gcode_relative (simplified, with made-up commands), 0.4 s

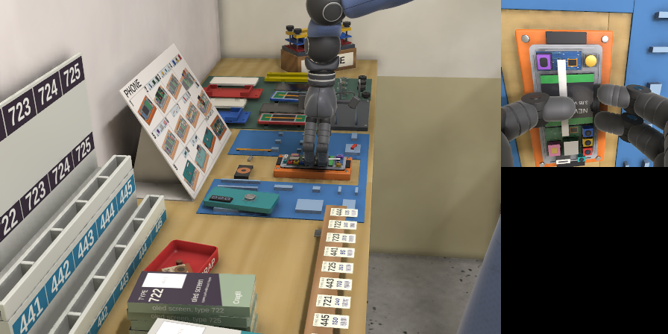R 749 -317 27, -7 11 -99, -51 85 13, 19, tips 0 -20 155, 15 22 160, -15 21 160. Camera -144 774 657, 65 -64 -41, -71 -70 -4

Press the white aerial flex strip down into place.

G91 G1 X0.0 Y-1.3 Z-9.9 A0.0 B0.3 C0.0 S24.3
M100 (thumb) 0.0 -2.6 2.7
